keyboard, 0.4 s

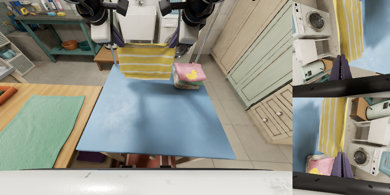R 114 193 446, -7 74 67, 7 -66 75, 3. L -113 193 455, 13 74 66, 0 67 -75, 3. Base. Head 0 52. Camera 1228, 0 79 61, 100 0 0

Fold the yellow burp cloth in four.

R> r1 w1 x3 L> w1 x3
